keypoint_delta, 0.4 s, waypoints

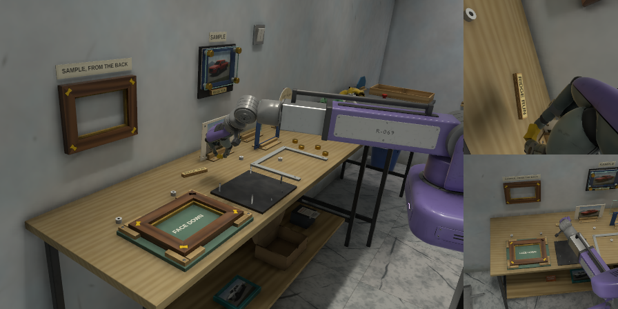R -9 480 1205, 18 88 44, -95 4 32, 1, tips 15 31 122, 16 62 122, 7 33 72, -8 29 66, -17 31 59. Base. Camera 578, 2 37 93, 100 -6 0

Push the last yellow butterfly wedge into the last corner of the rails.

R463512364461501515468501501t500507498i501494499m500500501r500500499l501500501 B500500500
